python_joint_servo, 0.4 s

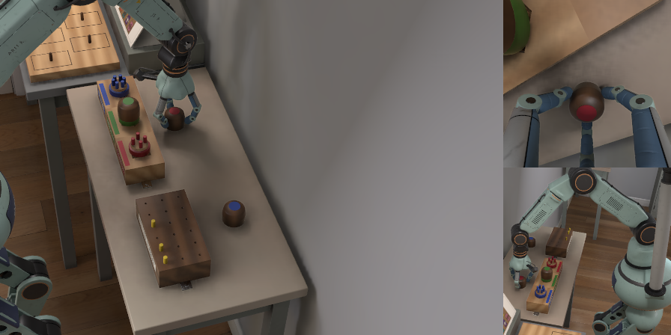R joints -17 41 94 -4 37 -11, 490 162 26, -1 0 -100, 85 52 -1, 49, tips 0 -33 147, 28 16 147, -28 16 147. Torso joints 271. Base. Camera 84 -1274 1427, 28 63 -72, 94 -33 7
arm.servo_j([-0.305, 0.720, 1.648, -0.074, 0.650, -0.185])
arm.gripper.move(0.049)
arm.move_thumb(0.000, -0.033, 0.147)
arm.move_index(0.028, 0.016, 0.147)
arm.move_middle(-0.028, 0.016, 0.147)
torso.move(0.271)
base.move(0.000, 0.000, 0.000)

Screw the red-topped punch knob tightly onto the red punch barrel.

arm.servo_j([-0.308, 0.675, 1.657, -0.076, 0.682, -0.256])
arm.gripper.move(0.032)
arm.move_thumb(0.000, -0.016, 0.141)
arm.move_index(0.007, 0.004, 0.138)
arm.move_middle(-0.006, 0.003, 0.137)
